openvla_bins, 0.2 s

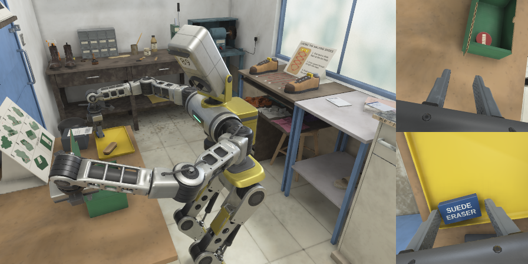R -536 2 1504, 1 88 48, 45 42 -79, 70. L -345 195 812, -19 51 84, 92 -20 33, 36. Base. Camera 1563, -1 -88 -48

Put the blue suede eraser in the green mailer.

127 130 130 128 128 128 116 128 128 128 128 128 128 84 128 128 128
